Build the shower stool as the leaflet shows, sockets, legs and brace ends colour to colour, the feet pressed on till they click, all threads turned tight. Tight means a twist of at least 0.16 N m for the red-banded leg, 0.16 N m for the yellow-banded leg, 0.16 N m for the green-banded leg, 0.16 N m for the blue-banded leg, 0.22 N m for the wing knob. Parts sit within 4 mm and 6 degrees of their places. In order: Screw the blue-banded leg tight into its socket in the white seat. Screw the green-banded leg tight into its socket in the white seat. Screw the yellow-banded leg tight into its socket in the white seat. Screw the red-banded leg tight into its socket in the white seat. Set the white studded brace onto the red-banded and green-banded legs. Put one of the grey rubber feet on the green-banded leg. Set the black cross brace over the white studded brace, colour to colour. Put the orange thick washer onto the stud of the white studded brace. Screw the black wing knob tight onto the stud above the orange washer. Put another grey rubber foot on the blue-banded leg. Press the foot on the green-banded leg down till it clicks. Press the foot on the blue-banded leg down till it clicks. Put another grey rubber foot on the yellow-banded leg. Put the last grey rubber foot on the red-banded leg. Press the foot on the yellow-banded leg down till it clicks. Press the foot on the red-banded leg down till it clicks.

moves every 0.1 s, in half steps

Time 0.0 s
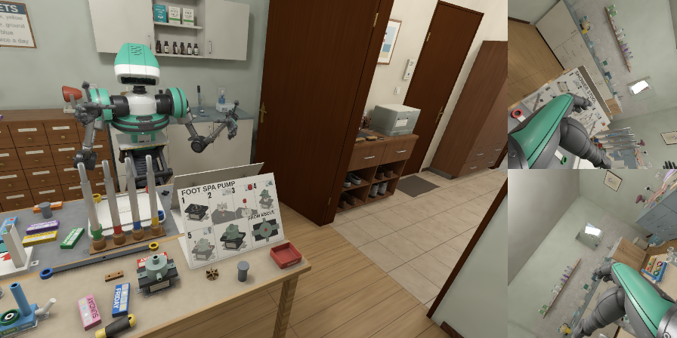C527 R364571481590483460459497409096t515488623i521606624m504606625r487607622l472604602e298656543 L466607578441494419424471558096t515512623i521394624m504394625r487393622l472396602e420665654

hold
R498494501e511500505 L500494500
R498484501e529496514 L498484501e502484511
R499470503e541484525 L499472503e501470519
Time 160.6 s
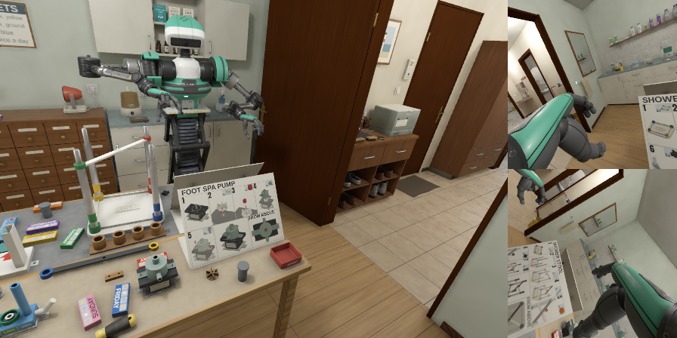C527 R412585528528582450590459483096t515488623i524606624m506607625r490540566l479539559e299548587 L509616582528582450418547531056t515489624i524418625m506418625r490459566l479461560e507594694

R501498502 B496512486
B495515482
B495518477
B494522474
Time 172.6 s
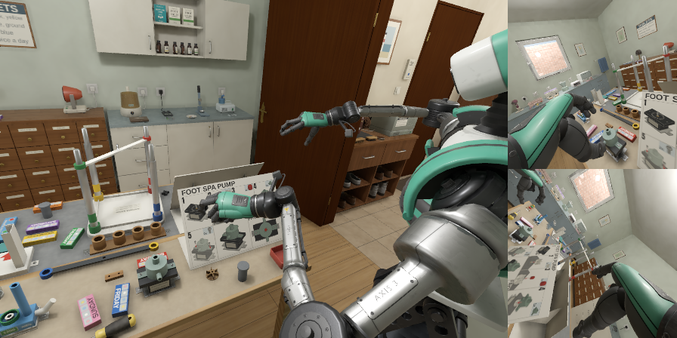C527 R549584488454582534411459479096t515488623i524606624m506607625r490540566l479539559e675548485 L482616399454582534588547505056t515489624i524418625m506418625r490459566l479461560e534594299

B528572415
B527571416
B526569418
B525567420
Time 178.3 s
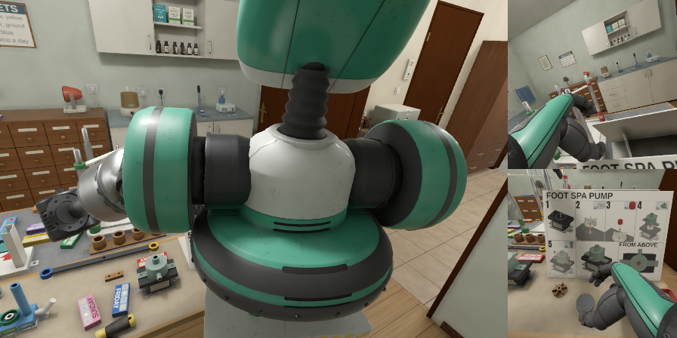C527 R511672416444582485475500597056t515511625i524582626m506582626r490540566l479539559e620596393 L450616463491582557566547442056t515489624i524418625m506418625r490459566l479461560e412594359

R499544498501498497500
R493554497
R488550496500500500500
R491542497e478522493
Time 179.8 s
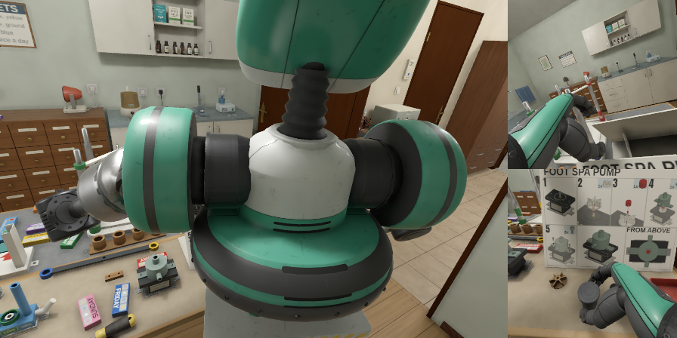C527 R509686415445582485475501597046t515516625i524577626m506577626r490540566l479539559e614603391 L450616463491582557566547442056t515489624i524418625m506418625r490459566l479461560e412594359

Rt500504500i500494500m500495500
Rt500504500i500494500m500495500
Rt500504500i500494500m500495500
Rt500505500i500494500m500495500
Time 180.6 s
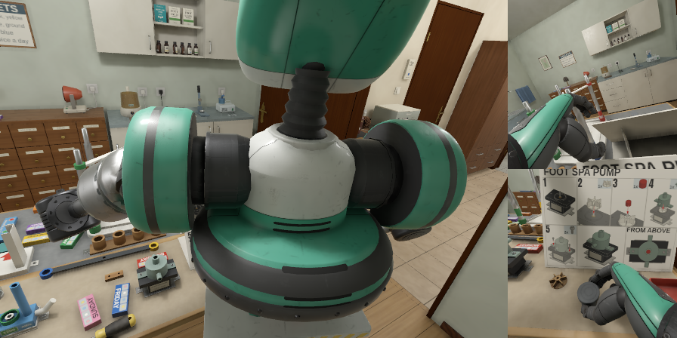C527 R509686415445582485475501597028t515522625i524566626m506565626r490540566l479539559e614603391 L450616463491582557566547442056t515489624i524418625m506418625r490459566l479461560e412594359

Rt501514497i499492498m500496498r500500498l500500499
Rt501522495i499490497m500494497r500500497l501500497
Rt502523494i499489496m500491496
R500496500i498488496m500490496r500500497l501501497
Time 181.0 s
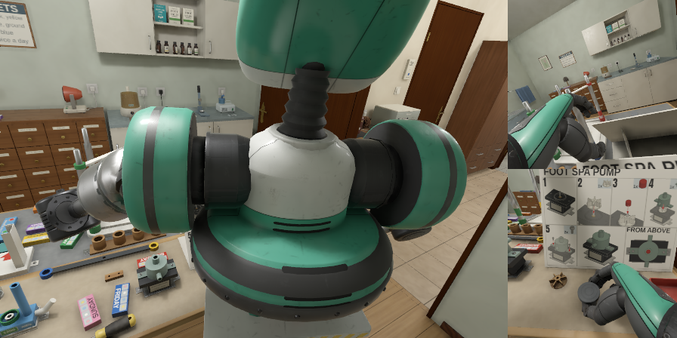C527 R509686415445582485475501597024t515525624i524564626m506564625r490540563l479539557e614603391 L450616463491582557566547442056t515489624i524418625m506418625r490459566l479461560e412594359

R502474499r500500497
R502452499r500500497l500500498
R501440497r500500497l500500498
R499442498e517472518
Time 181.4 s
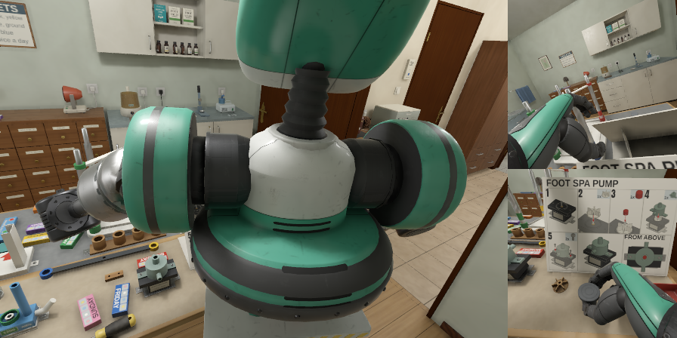C527 R509678414445582485475501597021t515527624i524563625m506563625r491540560l479540554e617600392 L450616463491582557566547442056t515489624i524418625m506418625r490459566l479461560e412594359

R500462500r500501497l500501498
hold
hold
R500500500r499501499l500501499
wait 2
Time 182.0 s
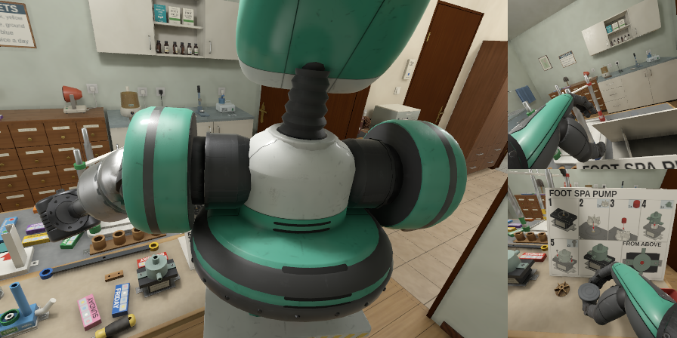C527 R509673414445582485475501597020t515527624i524562625m506563625r490542557l478542552e618597394 L450616463491582557566547442056t515489624i524418625m506418625r490459566l479461560e412594359

Rr500501499
R498498501
hold
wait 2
B498497502
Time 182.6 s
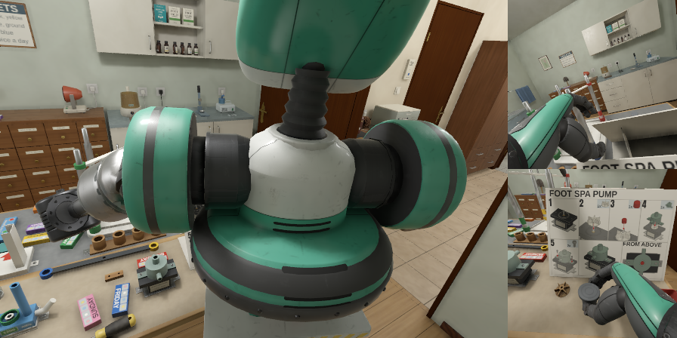C527 R509673415445582485475501597020t515527624i524562625m506563625r490542556l478542551e618597394 L450616463491582557566547442056t515489624i524418625m506418625r490459566l479461560e412594359

B493491506
B487483511
B484480513
R508498494 B487483511
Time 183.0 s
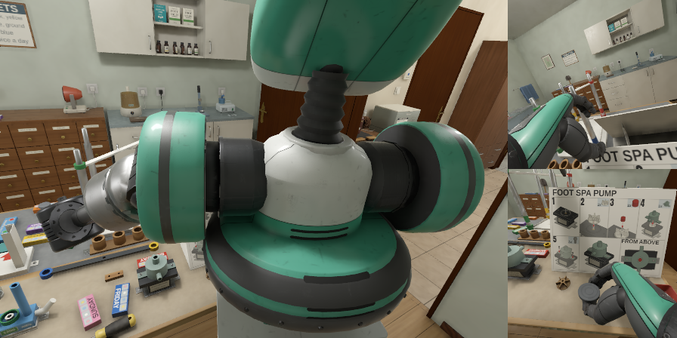C527 R512673411446582483472501596020t515527624i524562625m506563625r490542556l478542551e623597393 L452617458490582556568547443056t515489624i524418625m506418625r490459566l479461560e418594352

hold
hold
hold
hold
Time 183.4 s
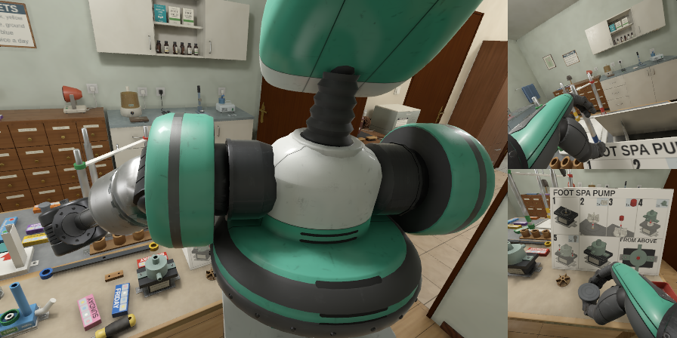C527 R514674410446582483471501596020t515527624i524562625m506563625r490542556l478542551e625597392 L453617456490582556568547444056t515489624i524418625m506418625r490459566l479461560e420594350

hold
hold
hold
hold
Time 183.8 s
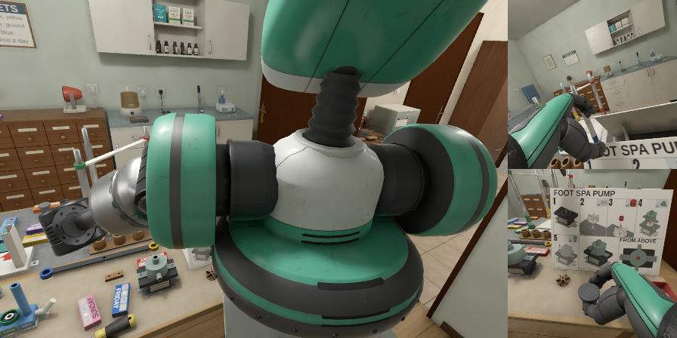C527 R515673409445582483471501596020t515527624i524562625m506563625r490542556l478542551e624597393 L455616455489582556568548444056t515489624i524418625m506418625r490459566l479461560e420594350

hold
hold
L479512487t500498500i500501500m500501500
L461524471499500503500t500494500i500505500m500505500
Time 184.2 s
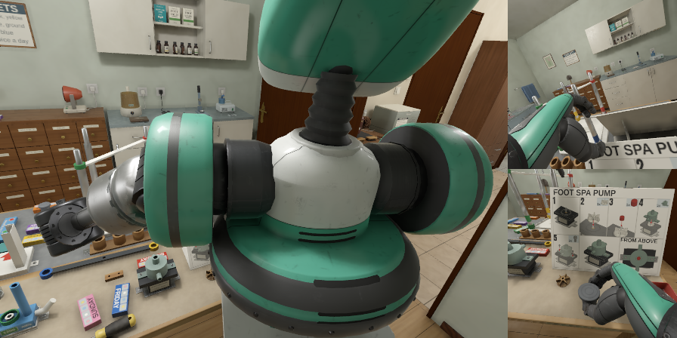C527 R514673410446582483471501596020t515527624i524562625m506563625r490542556l478542551e624597393 L451618454489582556568547444054t515488624i524419625m506418625r490459566l479461560e419593349

L440540454497498507500
L428550447497498509500t500495500i500505500m500505500
L424562445495502513500t500496500i500505500m500505500
L428568450492506517500t500500501i499500500m499500500
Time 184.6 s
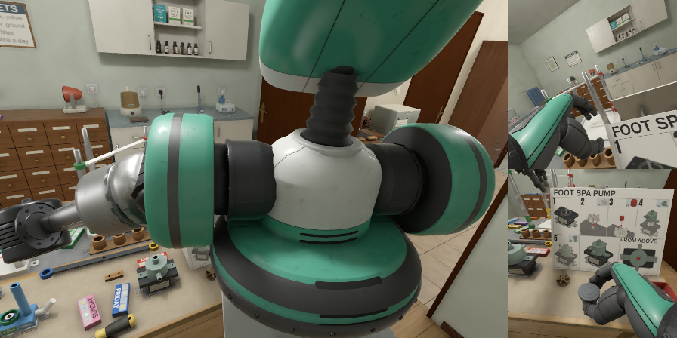C527 R515673409446582483471501596020t515527624i524562625m506563625r490542556l478542551e624597393 L437629444483583554564551442041t515481624i524425625m506425625r490459566l479461560e412586337

L430574458491508523500t501492499i499504499m500504499r500500499l500499499
L430576465492510524500t500499500i500501500m500502500r500501500e486472476
L426576475487514521500t500494499i500503500m500503500r500500499
L418574485484514516500t501485497i500508499m500507498r500500497l500500498
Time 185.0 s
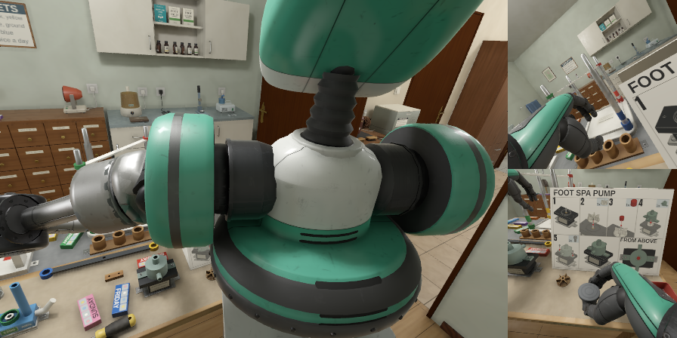C527 R515673409446582483471501596020t515527624i524562625m506563625r490542556l478542551e624597393 L424642438475583550552555435036t515478624i524427625m506427625r490460566l479461559e409580331

L414570491477512508500t500502500i500500501m500500501r500500501l500500501
L413568489472510502500i500497501r500500501
L412564484468508495500
L413564479466508492500
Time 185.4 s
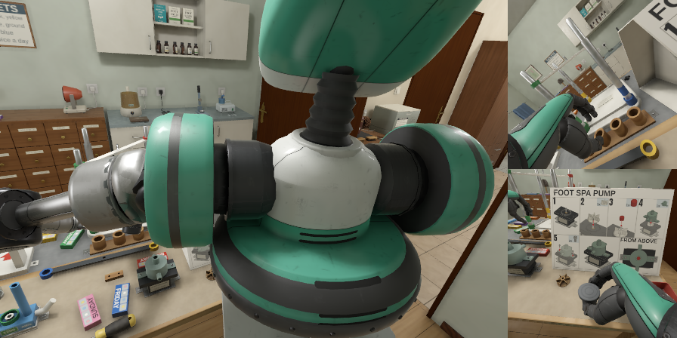C527 R515673409446582483471501596020t515527624i524562625m506563625r490542556l478542551e624597393 L403659434478592533545540420037t515479624i523427626m506427626r490460566l479461560e408577330

L413562474465506487500t500501501
L413562472467504484500
L418560468469502480500
L425558468471500479500
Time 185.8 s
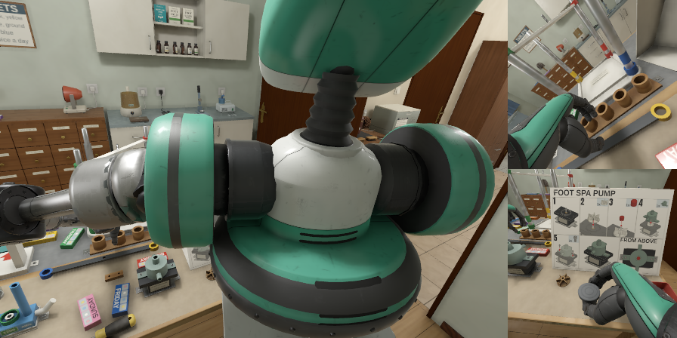C527 R515673409446582483471501596020t515527624i524562625m506563625r490542556l478542551e624597393 L386672427490599512546515413038t515480625i523427626m506427626r490460566l479461560e408576333

L438546472475500481500e500492543
L451536478482500483500e501490545
L467518486489500491500
Rt503519494r500501500
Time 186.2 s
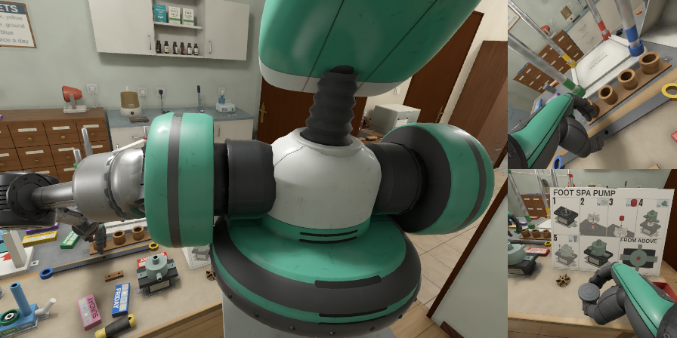C527 R515673409446582483471501596020t515527624i524562625m506563625r490542556l478542551e624597393 L377679423500600501547501412038t515480625i523427626m506427626r490460566l479461560e408575341

L499502498
hold
hold
L502500499
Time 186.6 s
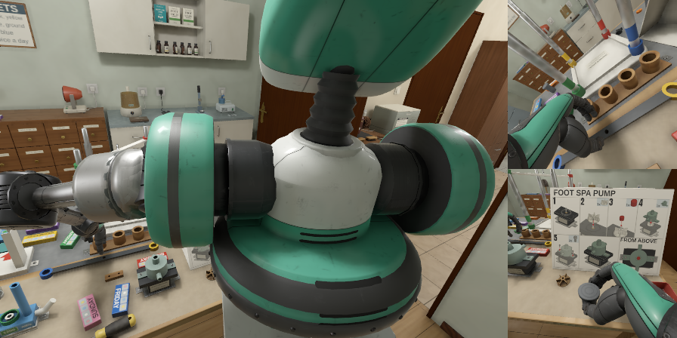C527 R515673409446582483471501596020t516528624i524563625m506563625r490543556l478542551e624597393 L377679423500600500547500412038t515480625i523427626m506427626r490460566l479461560e408575342

hold
L502506499
L503524501499498498500
L506542501
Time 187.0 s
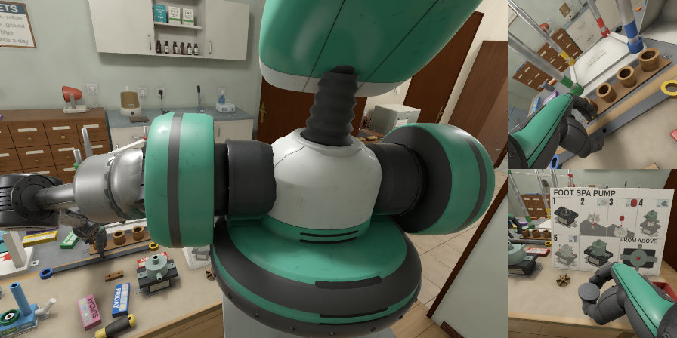C527 R515673409446582483471501596020t516528624i524563625m506563625r490543556l478542551e624597393 L378682423500600500548499412038t515480625i523427626m506427626r490460566l479461560e409576342

L504548502
L500546500
L499536498
L500524500
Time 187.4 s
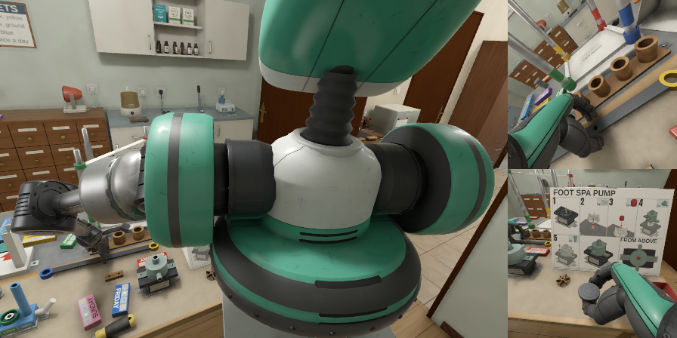C527 R515673409446582483471501596020t516528624i524563625m506563625r490543556l478542551e624597393 L378690423500600500548500412037t515480625i523427626m506428626r490460566l479461560e412582347

L500512500
Lm500498500
Lm500498500
hold
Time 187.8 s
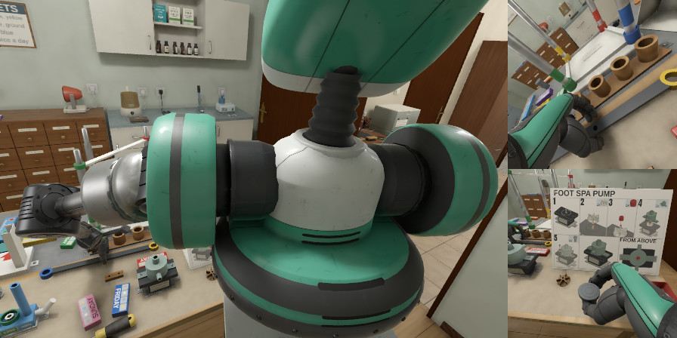C527 R515673409445582483471501596020t516528624i524563625m506563625r490543556l478542551e624597393 L378691423499600501547502412037t515480625i523427626m507430625r490460566l479461560e413584347

Lt500495500i500505500m500503500
Lt500494500i500506500m499505500
Lt500494500i500506500m499505500
Lt500494500i500507500m500505500
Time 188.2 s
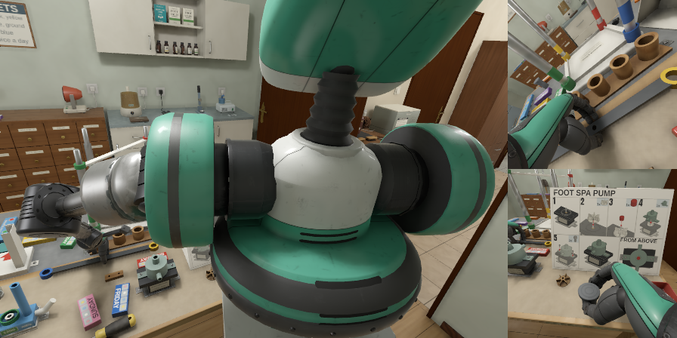C527 R514673409446582483471501596020t516528624i524563625m506563625r490543556l478542551e624597393 L378692423500600500548500412024t515473625i523433626m506435625r490460566l479461560e413584348

Lt500495500i500507500m500505500
Lt500495500i500507500m500505500
Rt502518495i499491497m499491496l500500499 Lt500497499i500503499m500502499
Lt501486496i499506498m500506497r500500499l500500498
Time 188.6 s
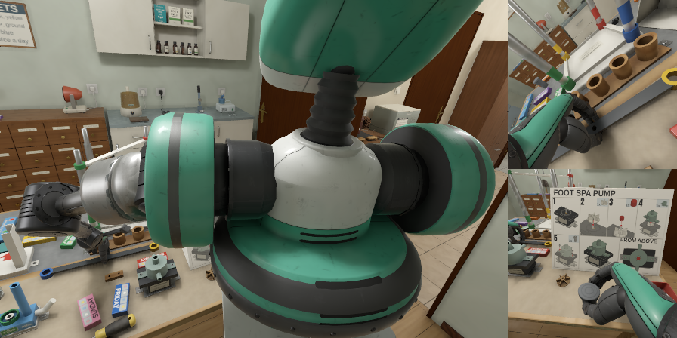C527 R515673409446582483471501596020t516528624i524563625m506562625r490543556l478542551e624597393 L378692423500600500548500412019t515472625i524438626m507438626r490460566l479461560e413584348

Lt502475491i498511496m499510495r500500497
Lt503470488i498514495m499513494l501500497
L500496500r500500497
L501488497i498515494m499514493r500500497l501499498
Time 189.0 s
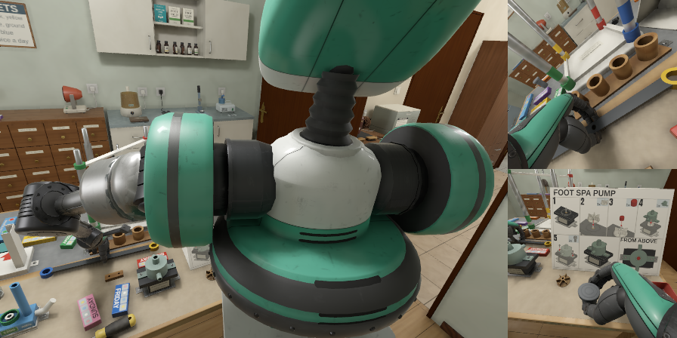C527 R515673409446582483471501596020t516527624i524562625m506562625r490543556l478542551e624597393 L378691423500600500548499412016t515469624i524438626m506438625r490460562l479460557e413583348

L499474498503500501500r500500497l500500498
L499454498r500500497l500500498
L500436500
L499422503503502501500m500514494r500499497l500499498
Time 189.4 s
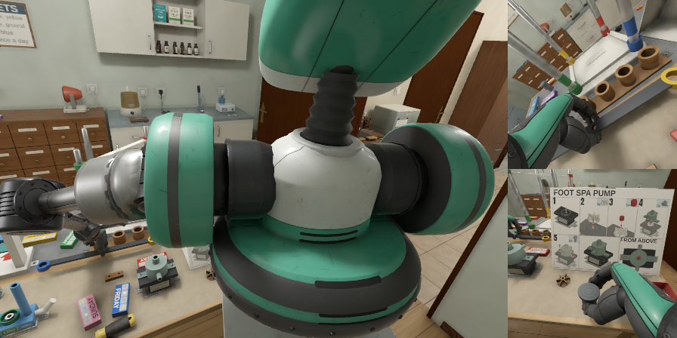C527 R515673409446582483471501596020t516527624i524562625m506562625r490543556l478542551e624597393 L378681423500600501548501412016t515470624i524439625m506438625r490460559l479460554e410578342

L498414511504506502500
L498404523509514503500
L504396531515520504500r500499499l500499498
Rt501519495m500492497 L510392529518522505500
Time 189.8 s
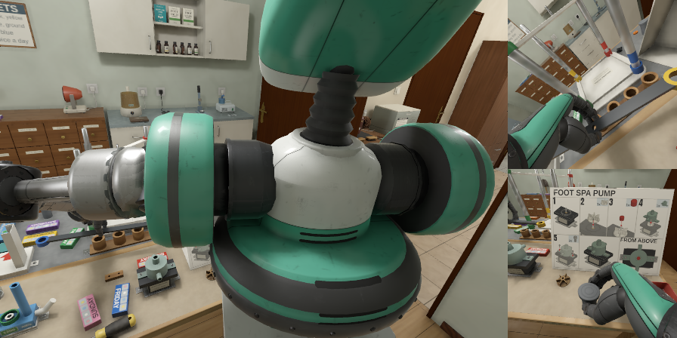C527 R515673409446582483471501596020t516527624i524562625m506562625r490543556l478542551e624597393 L378661428497600509538509408016t515470624i524439625m508438625r490459557l478459552e406568336

L521392524516522506500
L530394519516522506500r499499499
L540394516516522506500
L546396515517522508500
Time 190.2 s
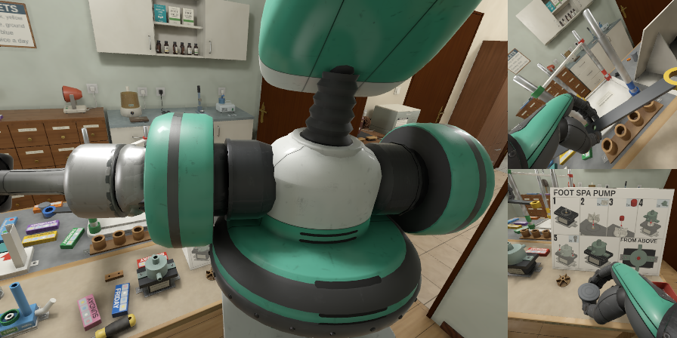C527 R515673409446582483471501596020t515527624i524562625m506563625r490543556l478542551e624597393 L384639432494598521523522405016t515470624i524439625m508438625r490458556l478458551e404558328

L552400513516522509500
L558404511516522509500
L564406512516522509500
L568410515517522510500t504471489r500499500
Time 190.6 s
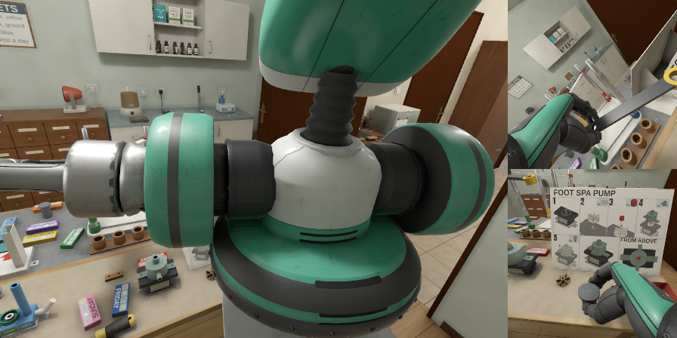C527 R515673409446582483471501596020t515527624i524562625m506563625r490543556l478542551e624597393 L396619435492594533506533406016t515470624i524439625m508438625r490458556l478458551e404551320

L572414517515522512500
L574416517515522512500e502494482
L577420521516522513500
L579422524516522513500
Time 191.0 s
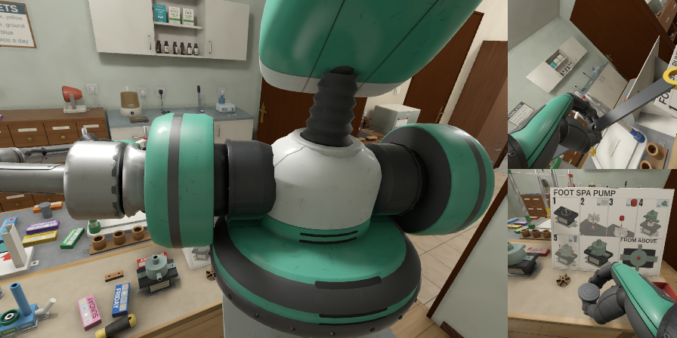C527 R515673409446582483471501596020t515527624i524562625m506563625r490543556l478542551e624597393 L411602440489589545488543411016t515470624i524439625m508438625r490457556l478458551e405549316

L580426526515522514500
L582430529516520516500
L585430532515516514500
L584430535508510509500
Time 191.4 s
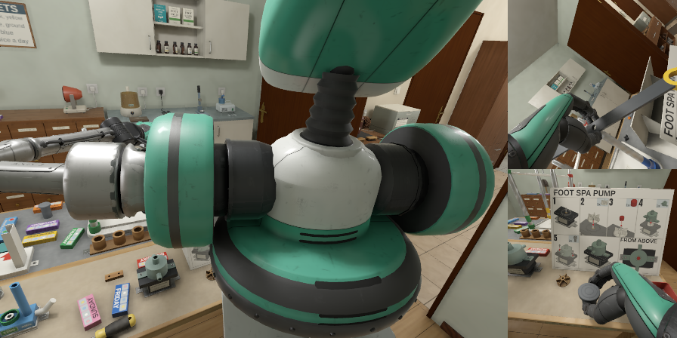C527 R515673409446582483471501596020t515527624i524562625m506563625r490543556l478542551e624597393 L428587446486583555472550418016t515470624i524439625m508438625r490457556l478458551e405550319

L581428534
L580426533502502499500t505471489
L574426527
L559432516
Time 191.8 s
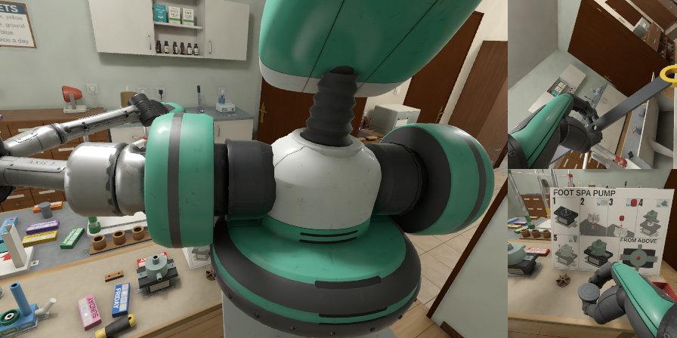C527 R515673409446582483471501596020t515527624i524562625m506563625r490543556l478542551e624597393 L444573452487582555471550419016t517470625i524439625m508439625r490457556l478458551e404553330

L542446505
L522468500
hold
hold
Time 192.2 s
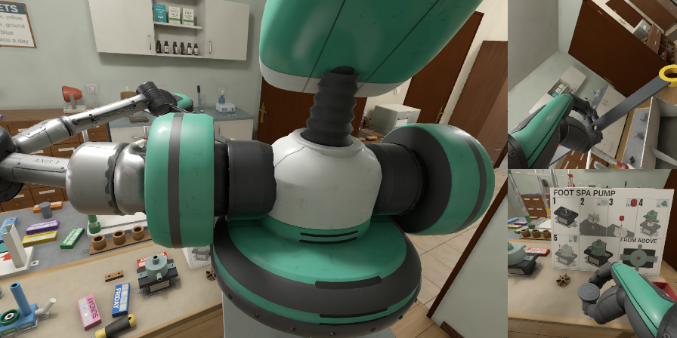C527 R515673409446582483471501596020t515527624i524562625m506563625r490543556l478542551e624597393 L448567453487582556471550419016t517470625i524439625m508439625r490457556l478458551e404553335

hold
hold
B499498502
B498495505
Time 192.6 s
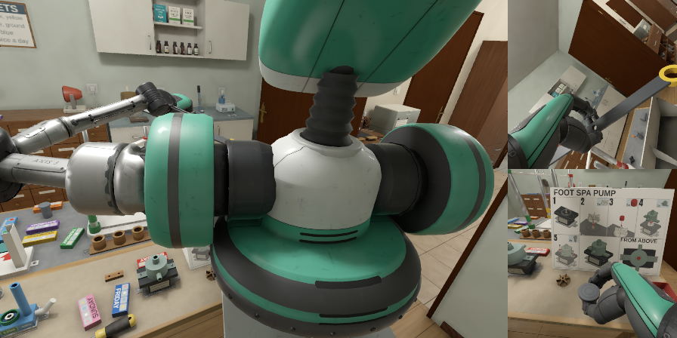C527 R515673409446582483471501596020t515527624i524562625m506563625r490543556l478542551e624597393 L447568452487582555471550419016t517470625i524439625m508439625r490457556l478458551e404553334

B498492509
B497490512
B496487515
B495484518
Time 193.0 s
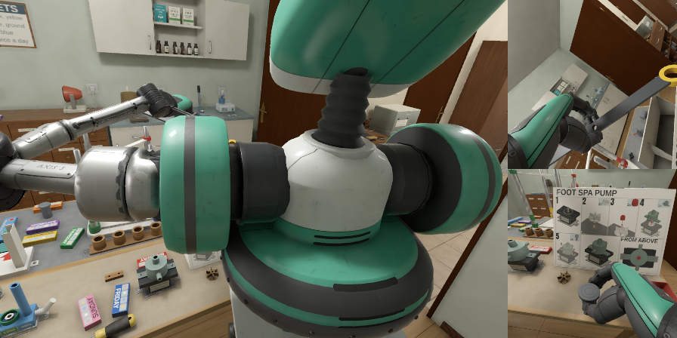C527 R517673408446582481468501595020t515527624i524562625m506563625r490543556l478542551e627597395 L448568449485582555474550418016t517470625i524439625m508439625r490457556l478458551e408553330

B495481522
B494478525
B493475528
B492473531
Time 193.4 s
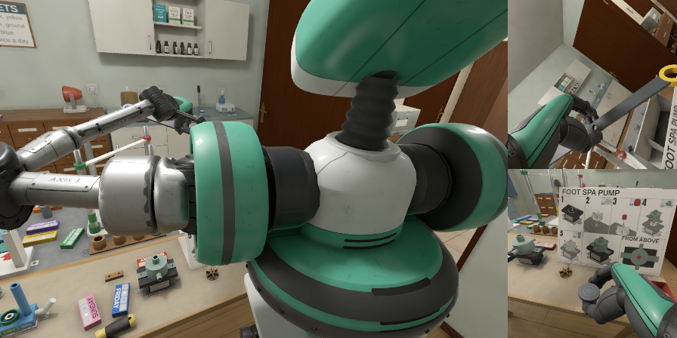C527 R521673406448582478462501592020t515527624i524562625m506563625r490543556l478542551e632597401 L449568442482582554479550416016t517470625i524439625m508439625r490457556l478458551e418553320

B492471535
B491468537
L501500502498500501500t502471488 B491465540
B490463542
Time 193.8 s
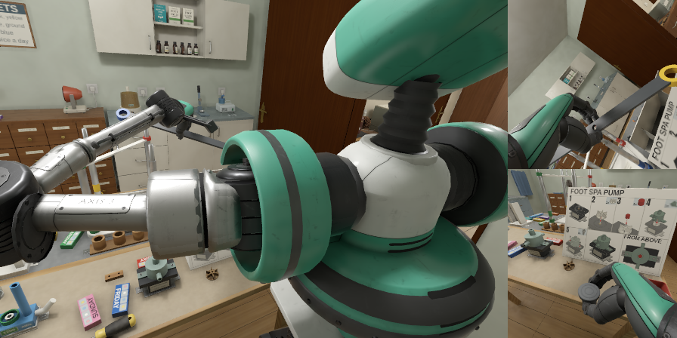C527 R528673403451582472451501587020t515527624i524562625m506563625r490543556l478542551e638597410 L453568431475582551489550414016t517470624i524439625m508439625r490457556l478458551e434554308

B490461545
L503498501 B489458548
B488456550
B488455552
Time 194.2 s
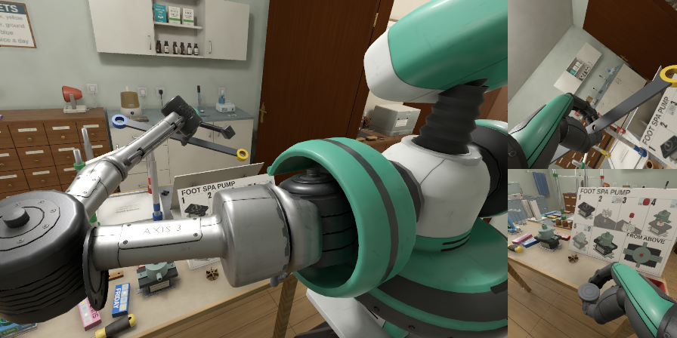C527 R536673401455582466441501581020t515527624i524562625m506563625r490543556l478542551e645597423 L458568420469582547500550413016t516470624i524439625m508439625r490457556l478458551e456554294

B488453554
B488451556
B487449558
B487448560
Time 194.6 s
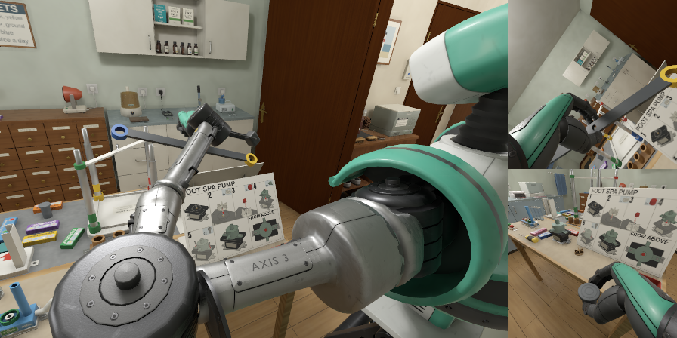C527 R547673400461582458427501569020t515527624i524562625m506563625r490543556l478542551e650597438 L468568404461582541516550415016t516470624i524439625m508439625r490457556l478458551e485554281

B486447561
B486446562
B486444563
B486443565
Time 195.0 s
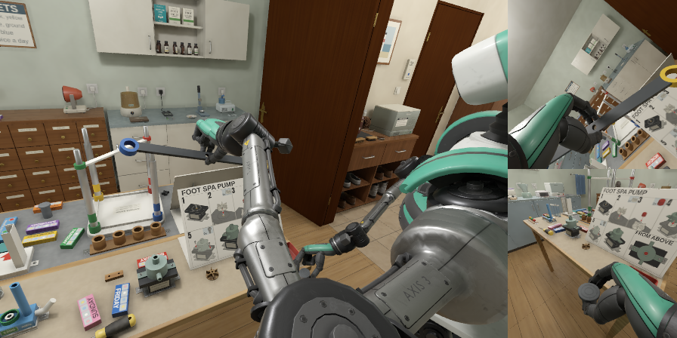C527 R559673401470582452416501554020t515527624i524562625m506563625r490543556l478542551e653597457 L480568390454582533531550419016t516470624i524439625m508439625r490457556l478458551e519554273

B486443565
B486443566
B486442566
B486441567
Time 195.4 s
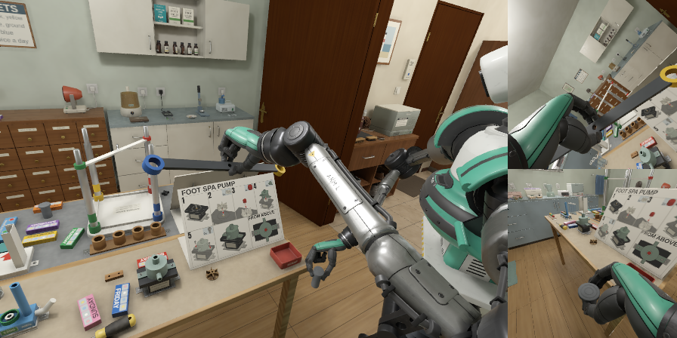C527 R571673404479582447407501538020t515527624i524562625m506563625r490543556l478542551e653597477 L496568379449582524545550426016t516470624i524439625m508439625r490457556l478458551e555554271

B486441567
B486442567
B486442567
B486442566
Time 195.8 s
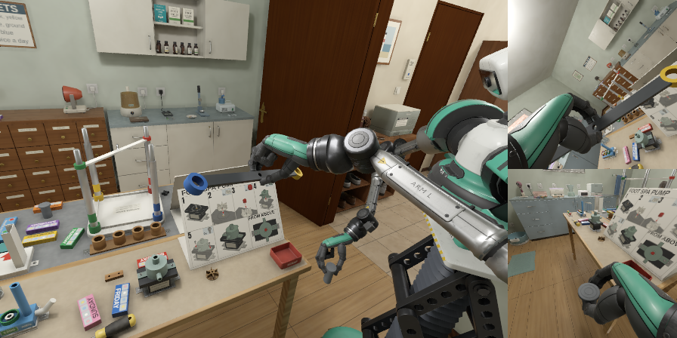C527 R581673409488582444402501521020t515527624i524562625m506563625r490543556l478542551e649597497 L511567371445582515557550435016t516470624i524439625m508439625r490457556l478458551e592554276

B485442566
B486443565
B486444564
B486445563
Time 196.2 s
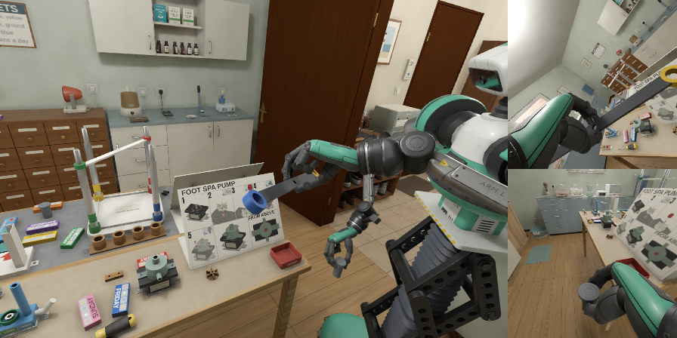C527 R593673417500582443400501501020t515527624i524562625m506563625r490543556l478542551e641597515 L532567366443582503569550448016t516470624i524439625m508439625r490457556l478458551e627554288

B486446562
B487447561
Rt501519494i499492498 B487449559
B487450557
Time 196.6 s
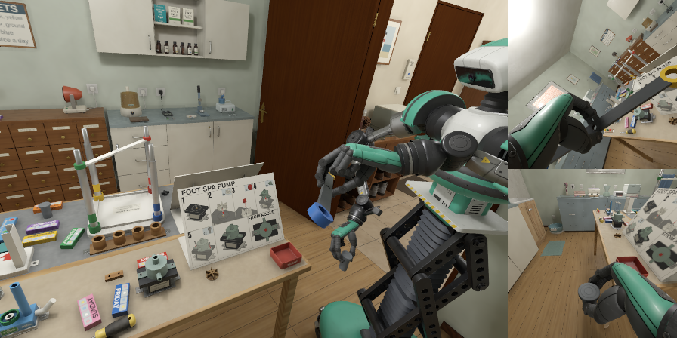C527 R600673425510582444401501483020t515528624i524563625m506563625r490543556l478542551e631597531 L549567364444582493577550461016t516470624i524439625m508439625r490457556l478458551e657554304

B488452555
B488453553
B488455551
B489457549
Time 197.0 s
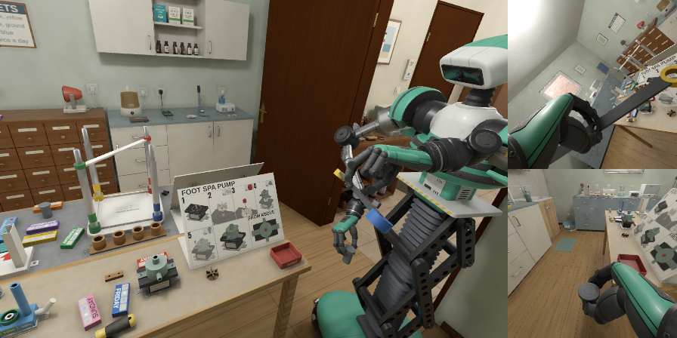C527 R606673434518582446405501469020t515528624i524563626m506563625r490543556l478542551e620597543 L564568366445582485582550473016t516470624i524439625m508439625r490457556l478458551e681554323

B490460547
B490462544
B490464542
B491466539
